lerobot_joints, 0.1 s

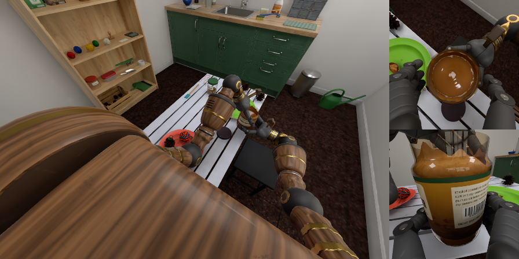R joints 41 -7 34 84 -76 -14, 679 73 91, 12 99 -7, 99 -13 0, 83, tips 0 -50 145, 23 51 146, 0 51 147, -23 51 147. L joints 33 -8 90 19 -99 48, 675 73 157, 34 -46 -82, -79 -61 1, 120, tips 0 70 145, 23 -68 146, 0 -68 146, -23 -68 147. Torso joints 679. Camera 113 41 673, 49 33 -80, 56 -83 0
{"right_j1.pos": 41.3, "right_j2.pos": -6.9, "right_j3.pos": 33.9, "right_j4.pos": 84.0, "right_j5.pos": -76.3, "right_j6.pos": -14.1, "right_grip.pos": 66, "right_thumb_x.pos": 0.0, "right_thumb_y.pos": -49.7, "right_thumb_z.pos": 144.8, "right_index_x.pos": 23.0, "right_index_y.pos": 51.3, "right_index_z.pos": 146.5, "right_middle_x.pos": 0.0, "right_middle_y.pos": 51.1, "right_middle_z.pos": 146.6, "right_ring_x.pos": -23.0, "right_ring_y.pos": 50.9, "right_ring_z.pos": 146.6, "left_j1.pos": 32.9, "left_j2.pos": -8.4, "left_j3.pos": 89.7, "left_j4.pos": 19.3, "left_j5.pos": -98.6, "left_j6.pos": 47.9, "left_grip.pos": 95, "left_thumb_x.pos": 0.0, "left_thumb_y.pos": 70.1, "left_thumb_z.pos": 145.0, "left_index_x.pos": 23.0, "left_index_y.pos": -67.9, "left_index_z.pos": 146.5, "left_middle_x.pos": 0.0, "left_middle_y.pos": -67.7, "left_middle_z.pos": 146.3, "left_ring_x.pos": -23.0, "left_ring_y.pos": -67.7, "left_ring_z.pos": 146.7, "t1.pos": 678.7}

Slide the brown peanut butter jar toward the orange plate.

{"right_j1.pos": 41.1, "right_j2.pos": -6.9, "right_j3.pos": 34.4, "right_j4.pos": 83.8, "right_j5.pos": -76.4, "right_j6.pos": -13.8, "right_grip.pos": 54, "right_thumb_x.pos": 0.0, "right_thumb_y.pos": -13.6, "right_thumb_z.pos": 138.0, "right_index_x.pos": 23.0, "right_index_y.pos": 30.5, "right_index_z.pos": 145.6, "right_middle_x.pos": 0.0, "right_middle_y.pos": 29.3, "right_middle_z.pos": 145.6, "right_ring_x.pos": -23.0, "right_ring_y.pos": 29.1, "right_ring_z.pos": 145.6, "left_j1.pos": 32.6, "left_j2.pos": -8.9, "left_j3.pos": 88.2, "left_j4.pos": 18.6, "left_j5.pos": -96.6, "left_j6.pos": 47.2, "left_grip.pos": 95, "left_thumb_x.pos": 0.0, "left_thumb_y.pos": 69.9, "left_thumb_z.pos": 145.0, "left_index_x.pos": 23.0, "left_index_y.pos": -67.6, "left_index_z.pos": 146.1, "left_middle_x.pos": 0.0, "left_middle_y.pos": -67.5, "left_middle_z.pos": 146.0, "left_ring_x.pos": -23.0, "left_ring_y.pos": -68.0, "left_ring_z.pos": 146.6, "t1.pos": 678.9}
